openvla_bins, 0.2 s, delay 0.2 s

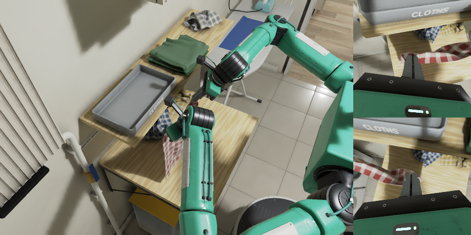R 72 -76 1074, -56 47 69, 14 -76 63, 2. L -15 46 975, -36 19 91, 78 -48 41, 3. Base. Camera 1110, -1 -64 -77

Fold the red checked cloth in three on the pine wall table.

128 128 128 128 128 128 0 128 128 128 128 128 128 0 128 128 128
